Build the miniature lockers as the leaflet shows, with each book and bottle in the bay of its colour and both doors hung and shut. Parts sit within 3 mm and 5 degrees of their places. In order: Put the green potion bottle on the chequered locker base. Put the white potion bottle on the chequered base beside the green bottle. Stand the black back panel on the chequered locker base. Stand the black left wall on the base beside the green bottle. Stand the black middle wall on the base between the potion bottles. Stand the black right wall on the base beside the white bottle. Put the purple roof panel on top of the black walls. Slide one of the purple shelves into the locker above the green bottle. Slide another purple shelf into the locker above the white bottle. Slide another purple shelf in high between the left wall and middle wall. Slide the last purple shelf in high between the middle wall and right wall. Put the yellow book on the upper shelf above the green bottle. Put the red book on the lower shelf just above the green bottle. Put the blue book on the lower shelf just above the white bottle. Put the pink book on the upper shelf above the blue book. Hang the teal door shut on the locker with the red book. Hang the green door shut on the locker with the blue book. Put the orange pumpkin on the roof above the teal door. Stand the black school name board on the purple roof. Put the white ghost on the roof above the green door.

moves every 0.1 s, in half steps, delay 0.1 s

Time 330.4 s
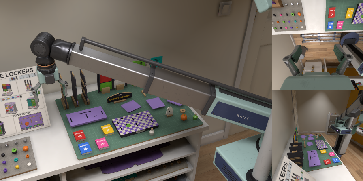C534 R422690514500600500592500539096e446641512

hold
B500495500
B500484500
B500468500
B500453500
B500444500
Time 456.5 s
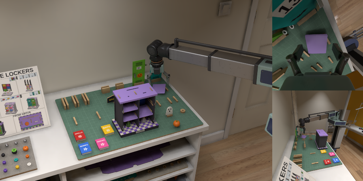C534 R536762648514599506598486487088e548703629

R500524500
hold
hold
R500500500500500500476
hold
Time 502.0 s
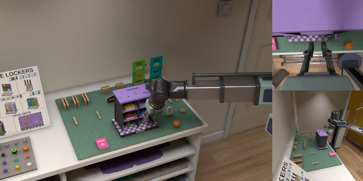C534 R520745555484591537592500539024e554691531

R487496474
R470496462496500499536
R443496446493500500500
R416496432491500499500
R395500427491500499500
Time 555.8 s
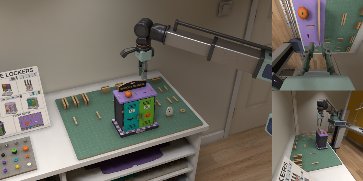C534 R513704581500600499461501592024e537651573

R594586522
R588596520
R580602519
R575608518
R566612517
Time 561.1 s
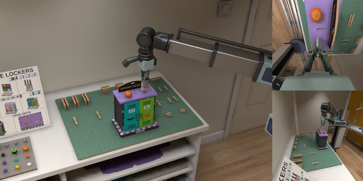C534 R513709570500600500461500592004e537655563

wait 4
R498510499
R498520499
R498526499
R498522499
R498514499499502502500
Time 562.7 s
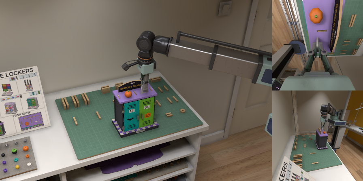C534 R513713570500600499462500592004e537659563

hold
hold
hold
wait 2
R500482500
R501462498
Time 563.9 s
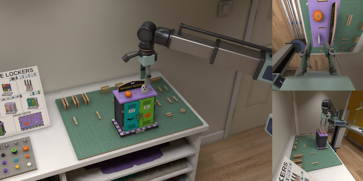C534 R514699567499600499462500592059e538646561

R520422458500500500537
R518432464
R513446470
R508468481
hold
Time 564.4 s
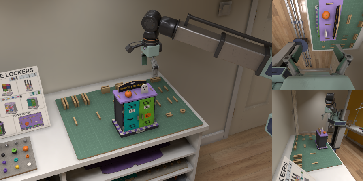C534 R517686560499600500462500592096e541636555

hold
hold
hold
hold
hold
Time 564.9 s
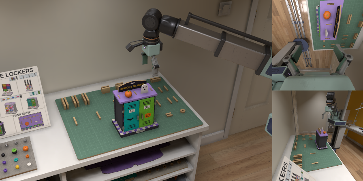C534 R518685559499600500462500592096e541634554

hold
hold
hold
hold
hold
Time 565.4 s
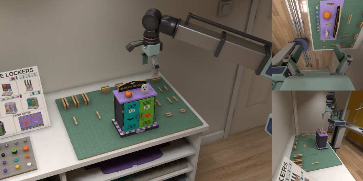C534 R518685559499600499462500592096e541634554

done
